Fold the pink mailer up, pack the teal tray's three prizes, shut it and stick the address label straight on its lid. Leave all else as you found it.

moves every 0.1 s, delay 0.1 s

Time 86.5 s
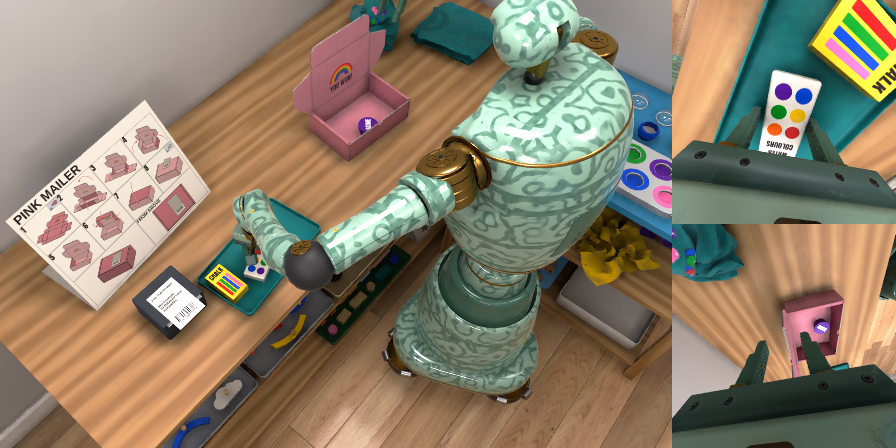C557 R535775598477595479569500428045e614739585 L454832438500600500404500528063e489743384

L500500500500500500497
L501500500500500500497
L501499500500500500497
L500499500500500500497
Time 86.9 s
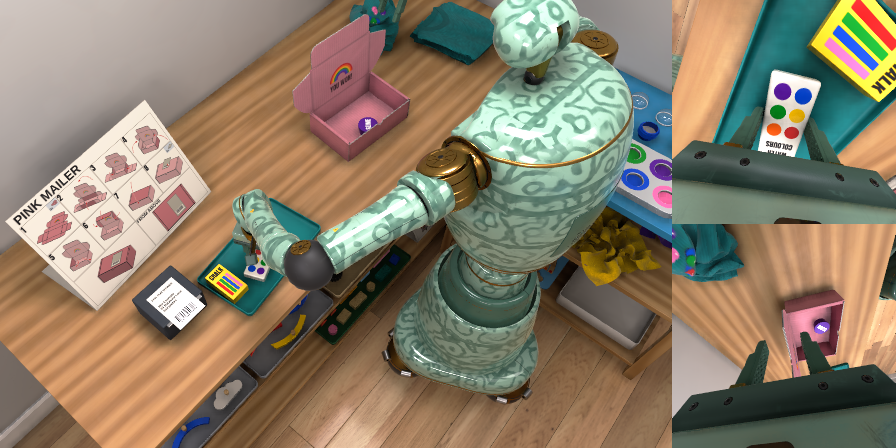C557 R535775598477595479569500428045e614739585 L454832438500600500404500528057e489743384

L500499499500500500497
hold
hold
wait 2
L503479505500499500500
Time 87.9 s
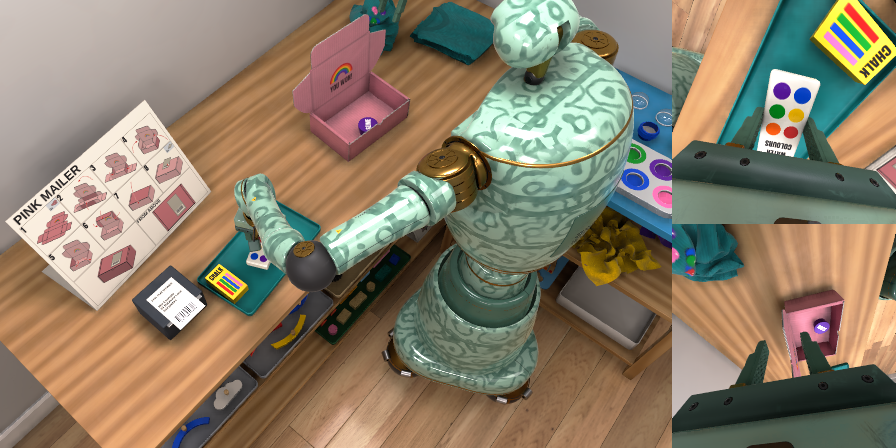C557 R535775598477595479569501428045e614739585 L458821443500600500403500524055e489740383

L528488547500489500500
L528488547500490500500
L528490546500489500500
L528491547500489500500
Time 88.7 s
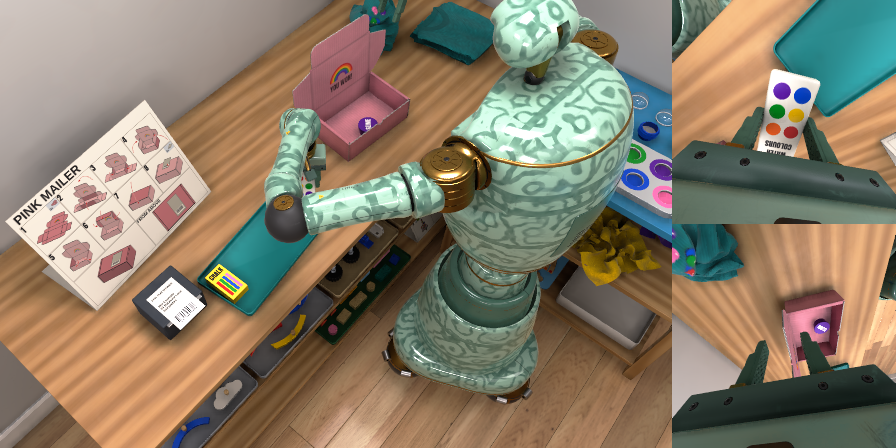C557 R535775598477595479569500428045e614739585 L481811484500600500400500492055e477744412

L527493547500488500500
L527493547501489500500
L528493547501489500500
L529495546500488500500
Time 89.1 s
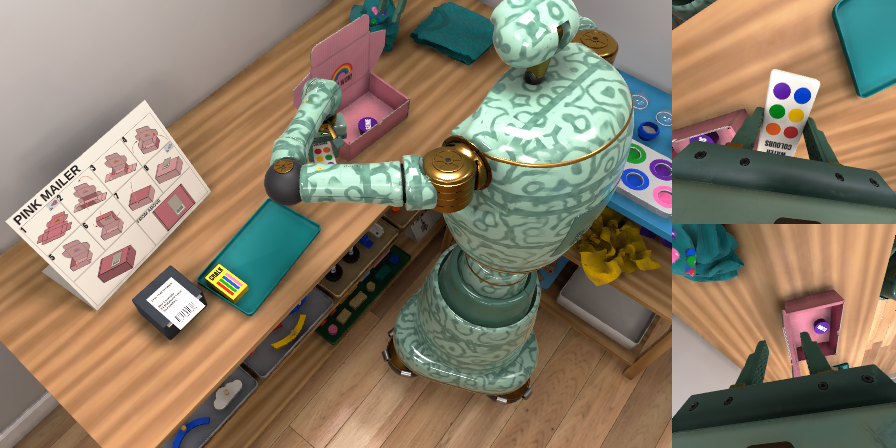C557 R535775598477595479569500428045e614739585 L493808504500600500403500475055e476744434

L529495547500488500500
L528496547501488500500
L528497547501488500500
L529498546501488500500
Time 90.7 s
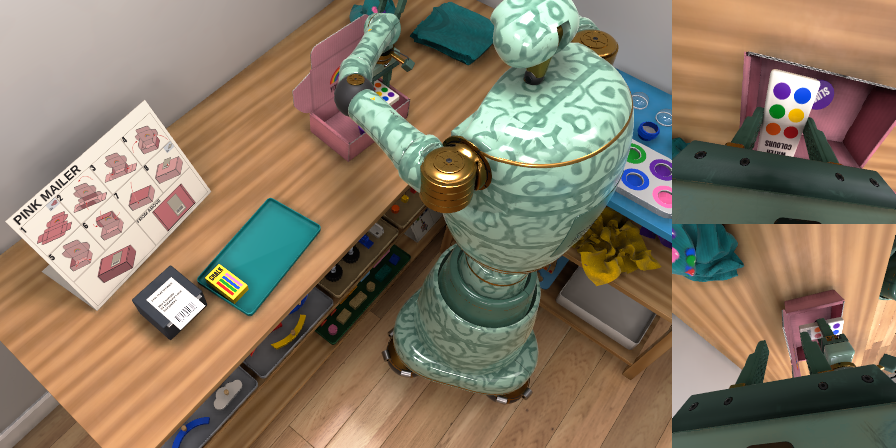C557 R535775598477595479569500428045e614739585 L528810561500600500428500430055e510744491

L489535508
L492541507
L497537503
L500529500501500501500
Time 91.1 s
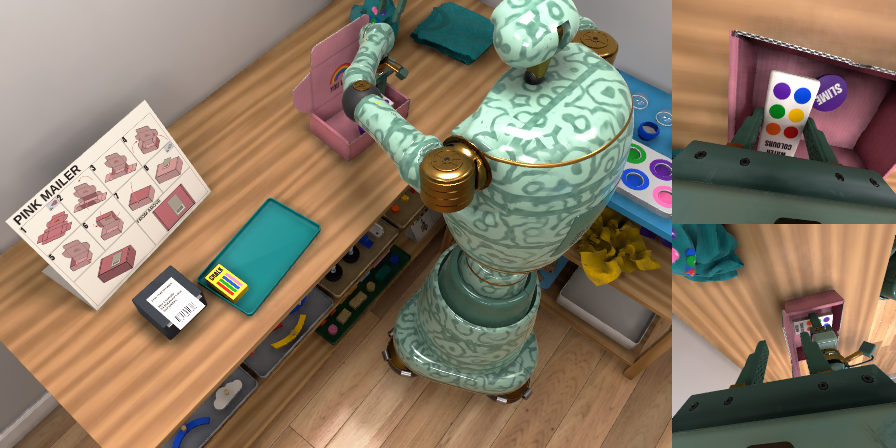C557 R535776598477595479569500428045e614739585 L525822563501600500428500430055e515752493

L500520499
L500512499
L500507500
L500503500
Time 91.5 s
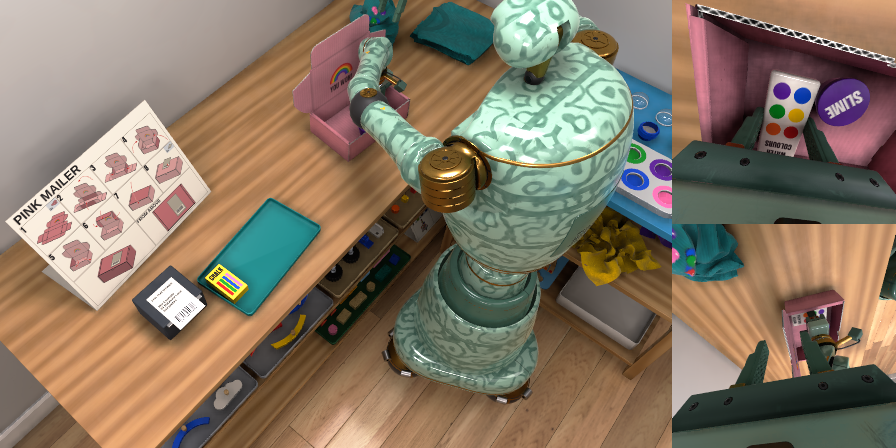C557 R535775598477595479569500428045e614739585 L525831563500600500428500430055e519757493

hold
hold
L501501499500500500509
hold
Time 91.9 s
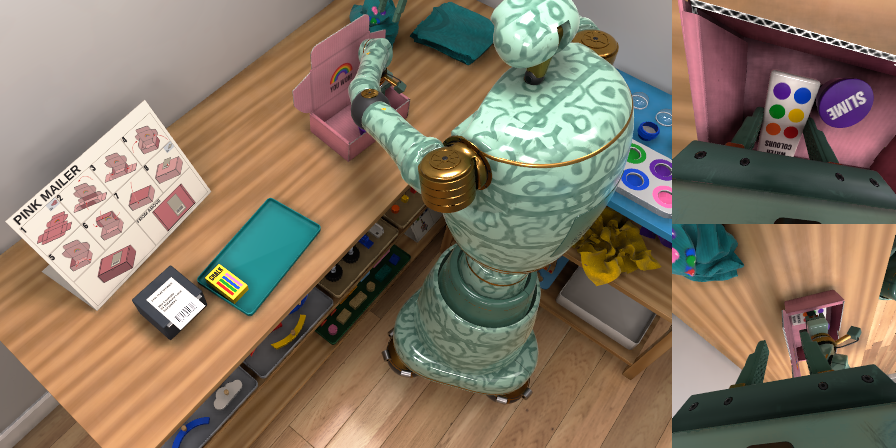C557 R535775598477595479569500428045e614739585 L525832563500600500428500430055e520757494

hold
hold
L500498500
L500495500
L500493500
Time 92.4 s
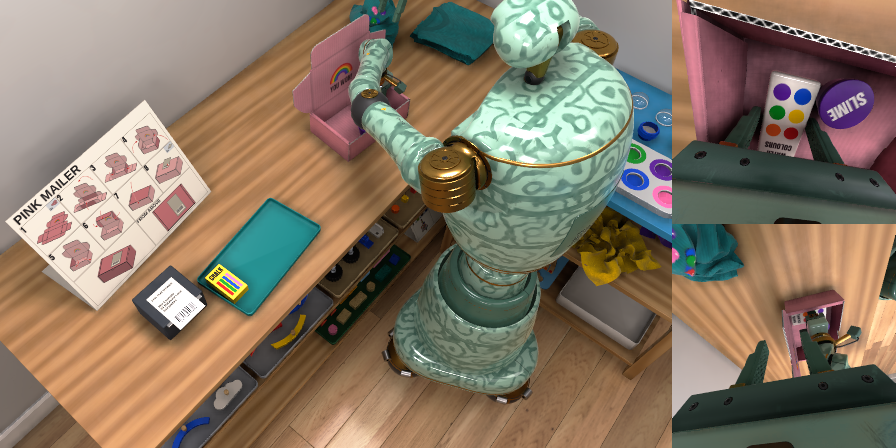C557 R535775598477595479569500428045e614739585 L525832563500600500428500430064e520758494

L500494499
hold
hold
hold
L500479500
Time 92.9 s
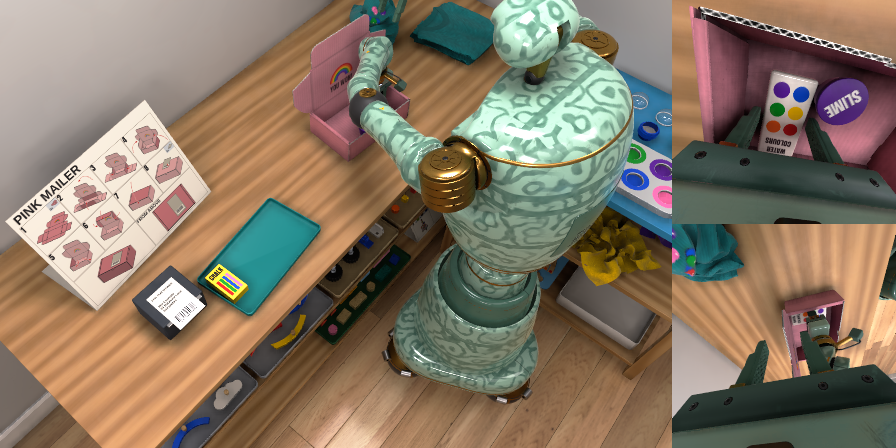C557 R535775598477595479569500428045e614739585 L525830563500600500428500430064e518757493

L501459499e485475498
L504452495e481469496
L506456488
L494471474499499500500
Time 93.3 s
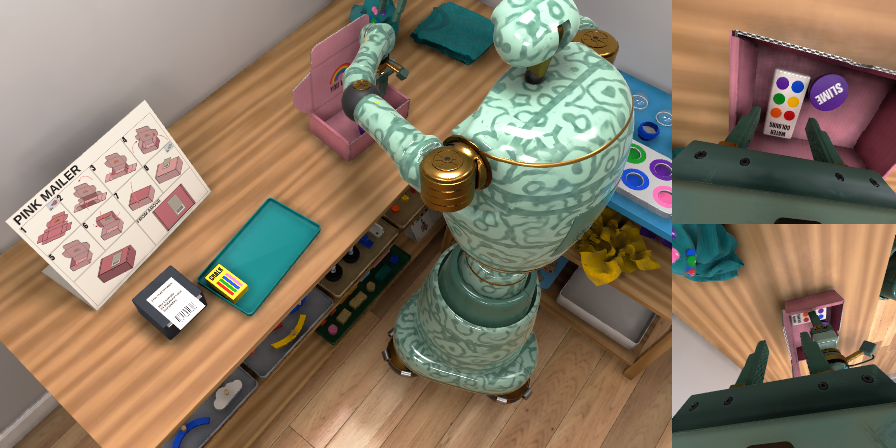C557 R535775598477595479569500428045e614738585 L526817563500600501428500430064e513748492

L479485462
L471494456
L470496455500499499500
L471497455499498500500
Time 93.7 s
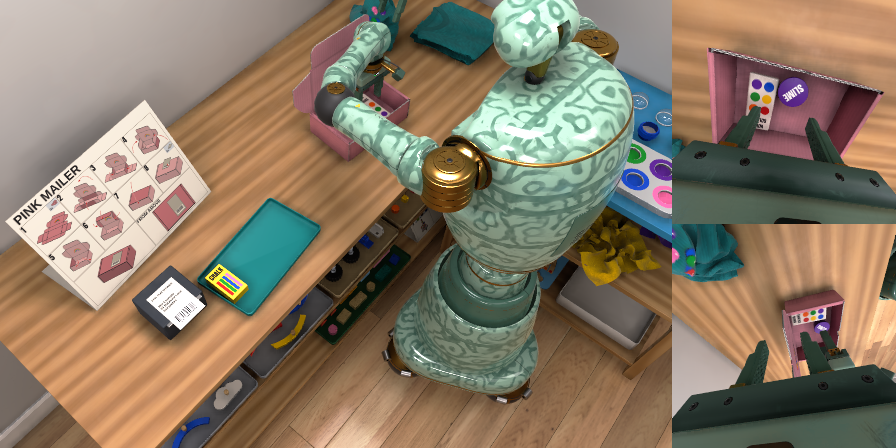C557 R534775598477595479569500428045e614738585 L520809549500600501429500430064e497742481

L470497455499498500500
L470498455
L470498455499499500500
L470499455499499500500
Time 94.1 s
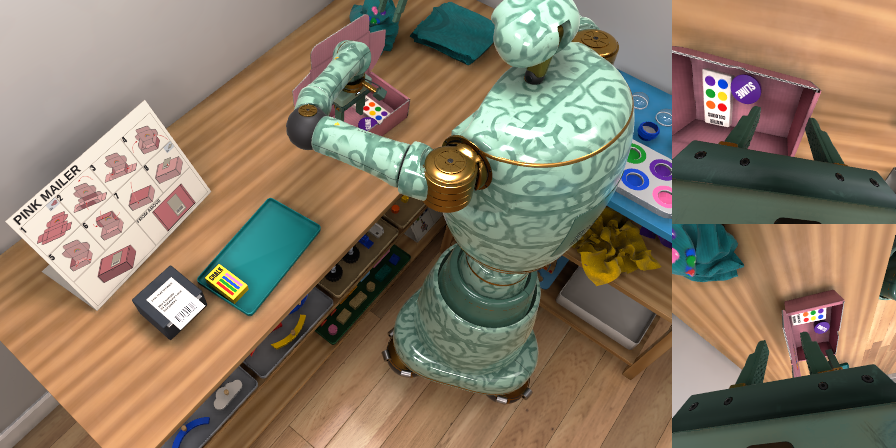C557 R535775598477595479569500428045e614738585 L507808530500600501430500428064e484740462

L470499456499498500500
L470499455
L470499455
L470500455500499500500
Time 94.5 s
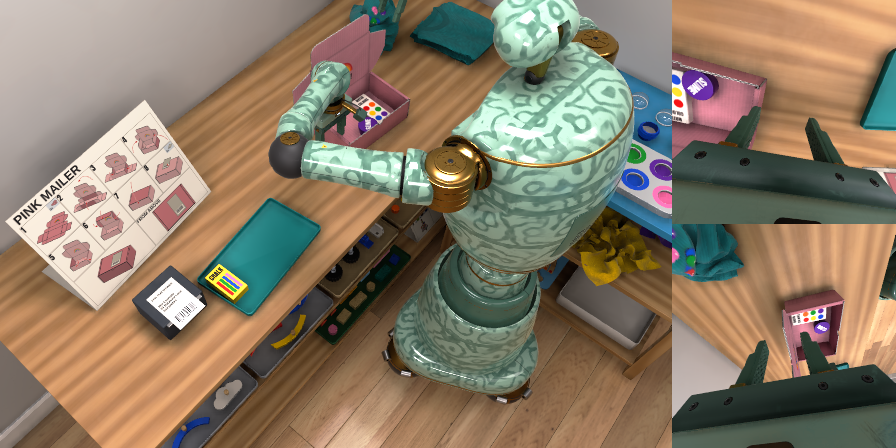C557 R535775598477595479569500428045e614738585 L494807512500600501432500427064e477739442

L470500456500498500500
L471500456
L471500456499499500500
L471500456499499500500
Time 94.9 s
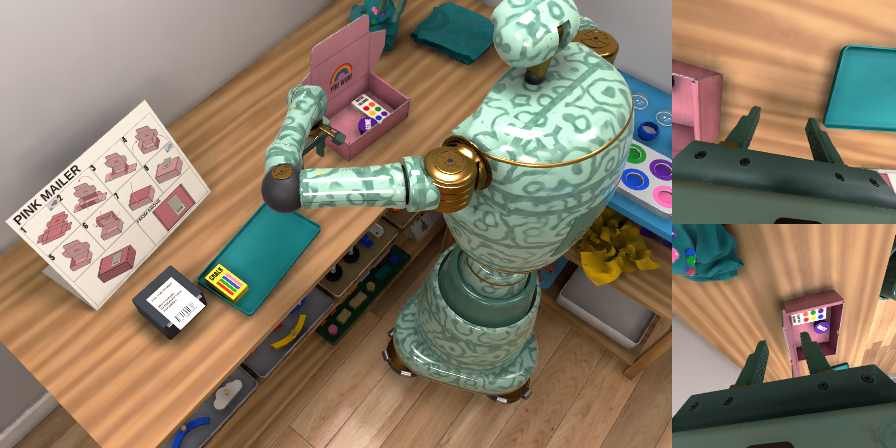C557 R535775598477595479569500428045e614738585 L482807493500600501433501426064e476739421

L471500456499498500500
L471500456
L471500456
L471500456500499500500
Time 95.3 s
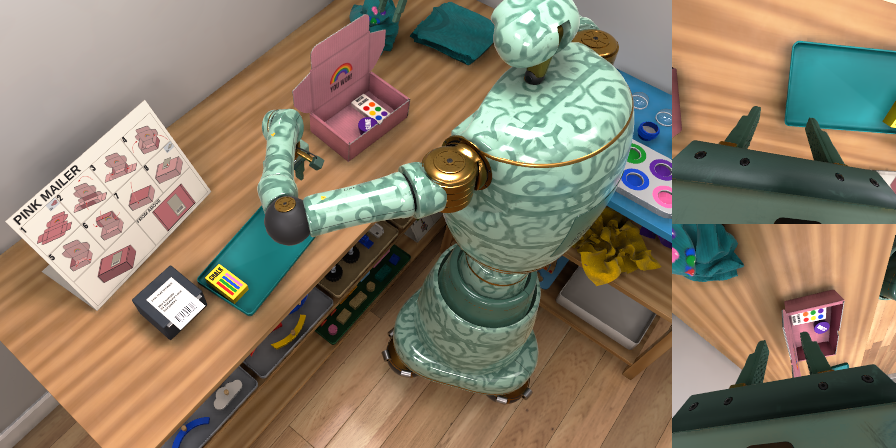C557 R535775598477595479569500428045e614738585 L469807474500600500435500424064e479739403

L471500456500498500500
L471501456
L471500456499498501500
L472500456
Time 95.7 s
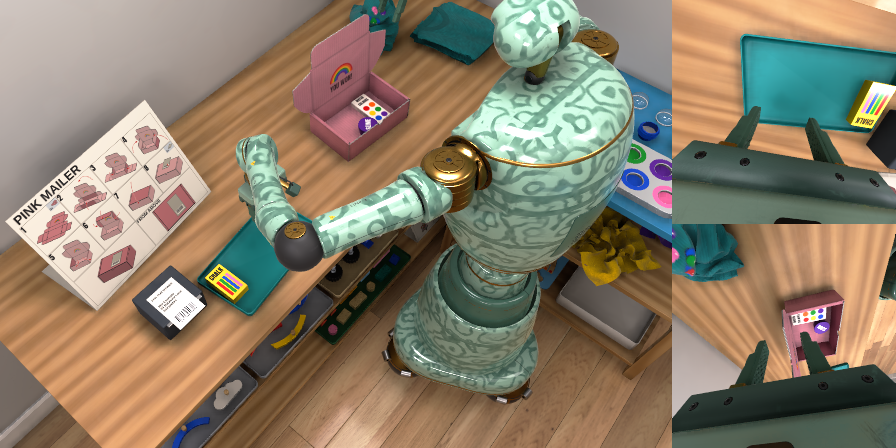C557 R535775598477595479569500428045e614738585 L456808455500600501436501423064e485738390

L472500456
L472500456500499500500
L472500456500498500500
L472501456
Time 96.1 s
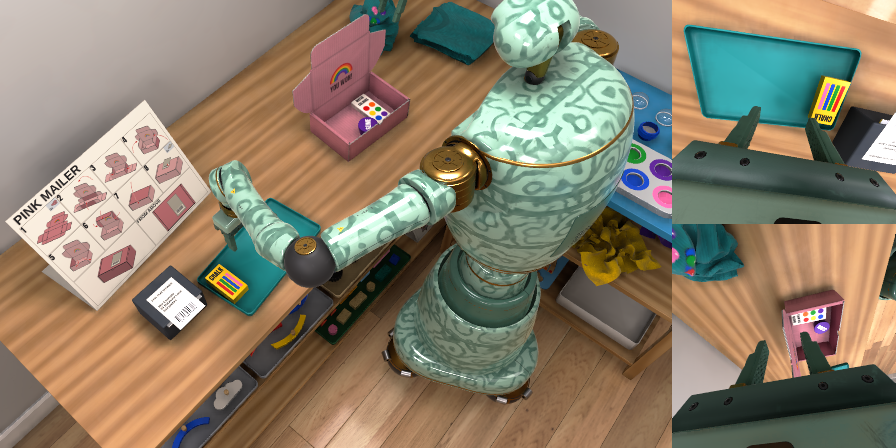C557 R535775598477595479569500428045e614738585 L443808434500600501437501422064e490737381

L474501459499498501500
L484501474
L495500490
L500500499500500500500
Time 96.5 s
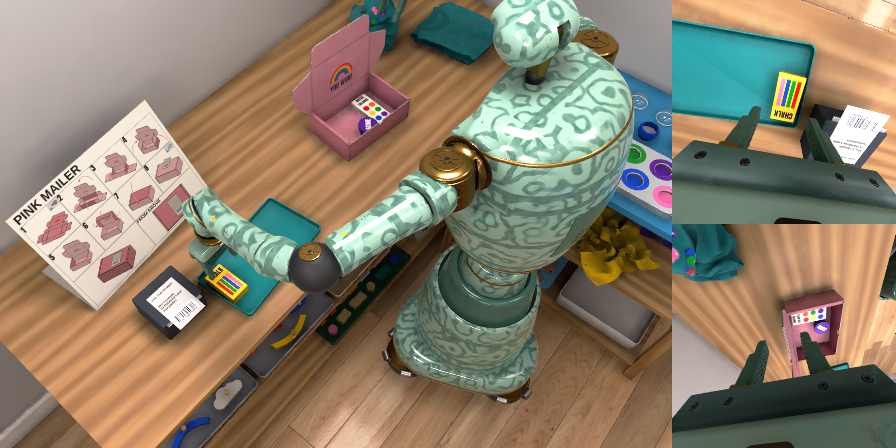C557 R535775598477595479569500428045e614738585 L434809420500600500439500421064e491737379

hold
hold
L500520499500500500503
L501538499
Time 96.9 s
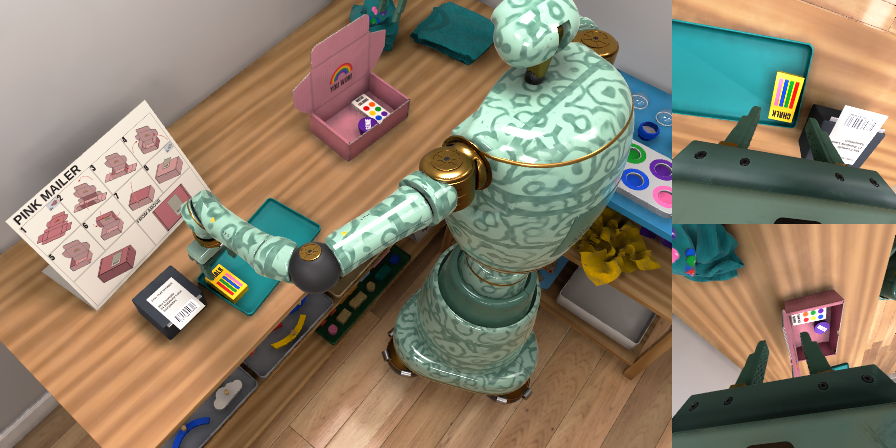C557 R535775598477595479569500428045e614738585 L434809420500600500439500421066e491737380

L501541499
L500533500500501501500
L501525499
L501519499
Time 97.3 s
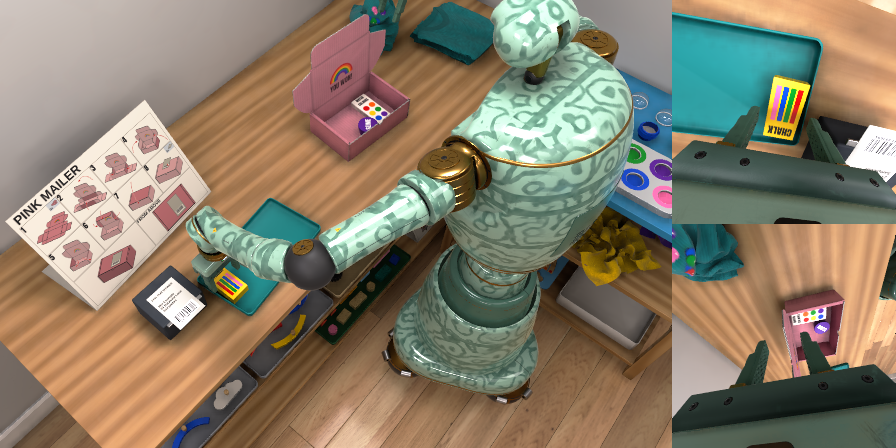C557 R534775598477595479569500428045e614738585 L434824420500600500439500421067e489740383

L500511499
L500503501500500500500
hold
hold
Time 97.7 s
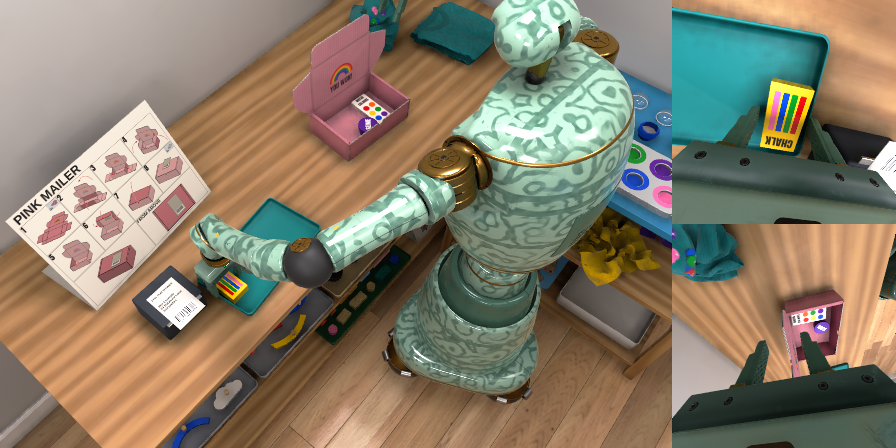C557 R535775598477595479569501428045e614738585 L434829420500600500439499421067e488741385

L500501500500500500497
hold
L501501501501500499497
hold
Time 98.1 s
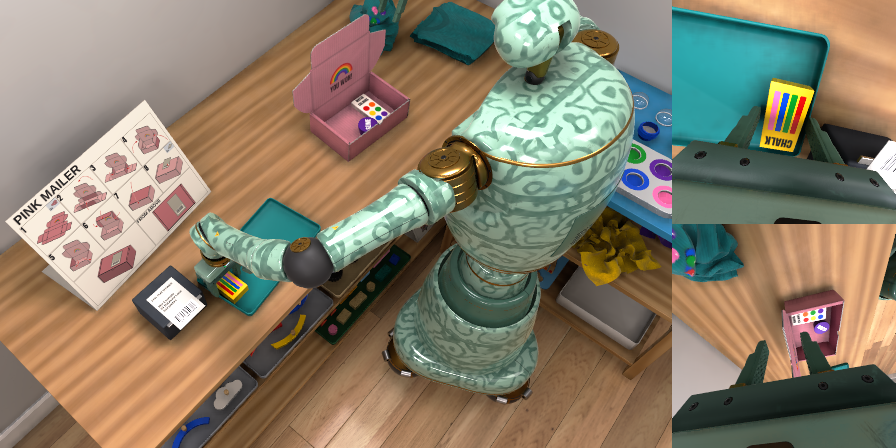C557 R535775598477595479569500428045e614738585 L434829420499600499439499421064e488741385

L501501501501500500497
hold
L501501501500500499497
hold
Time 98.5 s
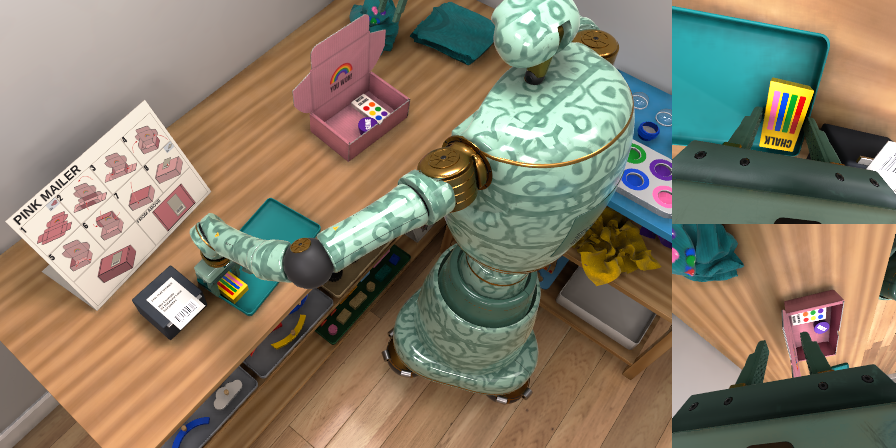C557 R535775598477595479569500428045e614738585 L434829420499600499439499421056e488741385

L501501501501500499497
hold
L501501502501500500497
hold
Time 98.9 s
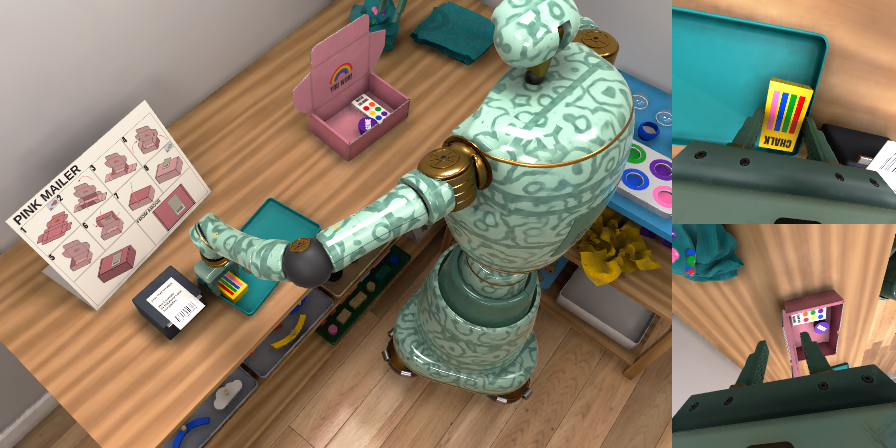C557 R535775598477595479569501428045e614738585 L434829420500600499439499421054e488742385

L501501501501501499497
hold
hold
hold
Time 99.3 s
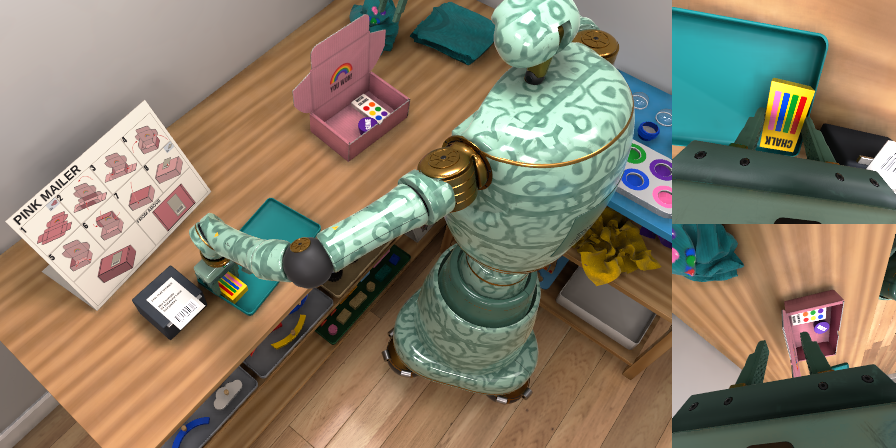C557 R535775598477595479569501428045e614738585 L434829420499600499439499421050e488742385

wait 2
L504481506
L508465513
L516467526
L525481538500501500500
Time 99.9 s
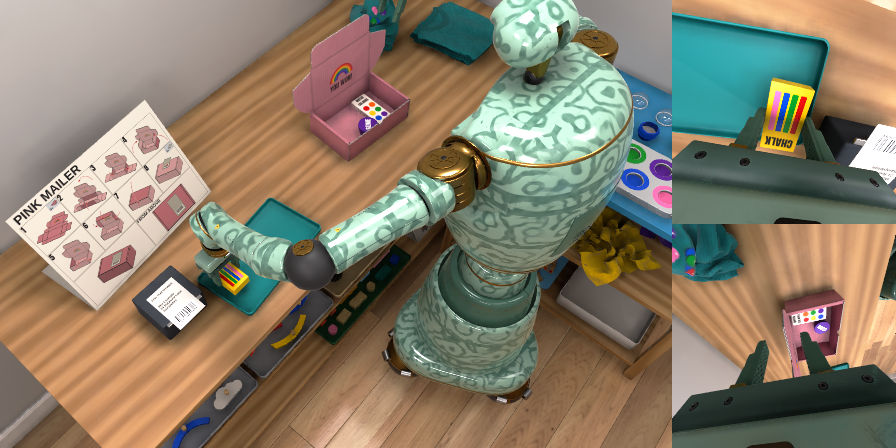C557 R535775598477595479569500428045e614738585 L436821423500600500439500421050e489740383

L528491545500502500500
L528494547
L528494547500502500500
L528494546
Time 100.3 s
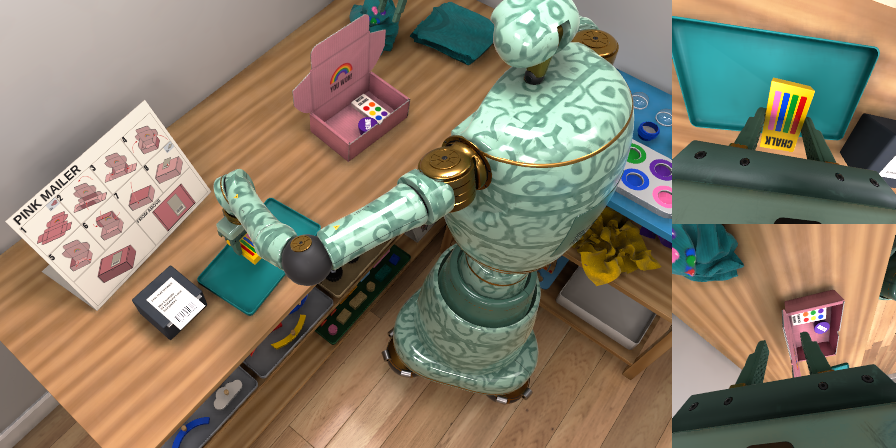C557 R535775598477595479569500428045e614738585 L447817443499600500437499422050e488740385

L528494546
L528494546501502499500e487502527
L528494546
L527493546500502500500
